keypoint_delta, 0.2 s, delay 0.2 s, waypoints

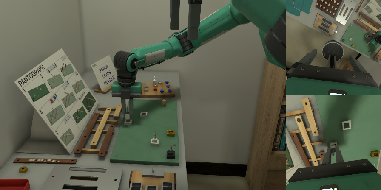R -63 514 1015, 0 100 1, 100 0 -8, 15. L 90 123 660, 0 100 0, -21 0 98, 110. Base. Camera 1361, 0 40 92, 100 0 0

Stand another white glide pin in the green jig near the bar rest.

R502507498514499498484499501 L500500500499500500499501500 B500500500
